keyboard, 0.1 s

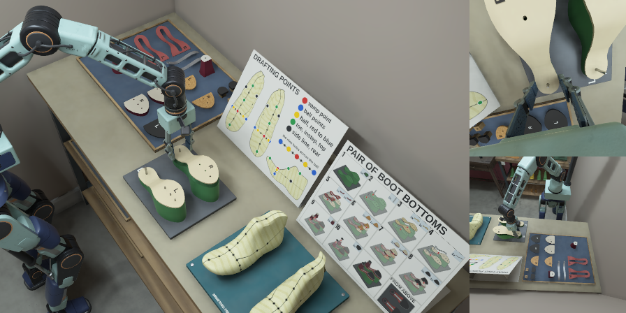R -162 1248 1056, -1 100 0, -80 -1 -61, 53. Base. Camera 1323, 1 77 64, 100 -1 0

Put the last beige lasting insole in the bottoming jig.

> f2 x13
